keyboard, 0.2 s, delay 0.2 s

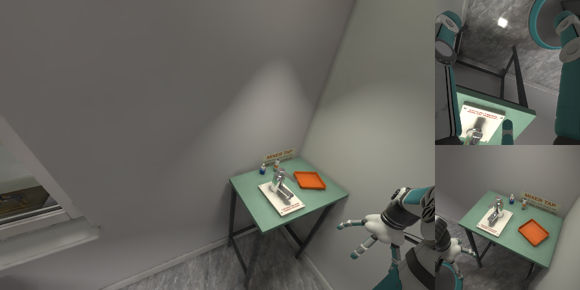R 577 648 288, 0 100 0, -99 0 16, 158, tips 0 -90 147, 85 -28 147, 53 73 147, -53 73 147, -85 -28 147. Base. Head 9 34. Camera 851, 0 56 83, 100 0 0

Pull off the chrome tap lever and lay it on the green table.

> r17
